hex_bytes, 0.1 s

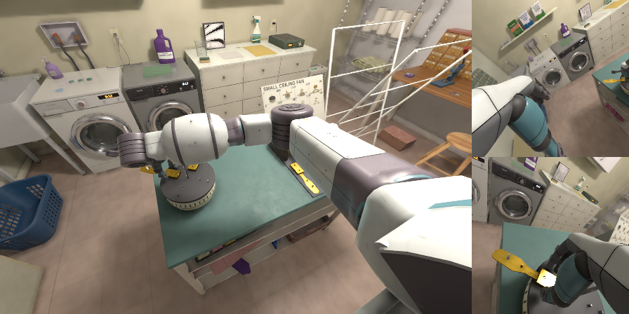R -276 563 470, -3 100 0, 23 1 97, 41, tips 21 27 153, 30 89 155, 6 89 155. L -591 127 58, 0 100 0, 42 0 -91, 119, tips 21 14 152, 30 -130 154, 6 -130 154. Base. Head -25 46. Camera 685, 0 72 69, 100 0 0

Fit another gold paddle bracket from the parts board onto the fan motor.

7FE82879B80080181EA63800800800800800800800800800800800800800800800000800800800800800800800800800800800800800800
